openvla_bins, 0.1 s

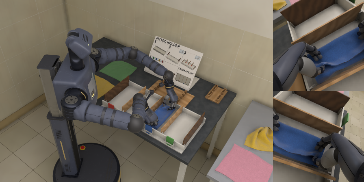R 99 193 1763, -1 47 88, 73 60 -31, 23, tips 15 28 124, 24 66 125, 6 66 125, -10 40 66, -22 39 59. L 209 110 1863, -37 74 56, -73 -60 31, 23, tips 15 -28 125, 24 -66 125, 6 -66 125, -10 -40 66, -21 -39 60. Base. Camera 1336, 2 -75 -66

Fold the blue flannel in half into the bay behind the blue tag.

128 129 129 126 130 126 43 128 128 128 128 129 128 128 128 128 128 128 128 128 128 128 128 128 128 126 130 126 19 129 122 126 128 131 127 128 131 127 128 128 127 128 128 126 128 128 128
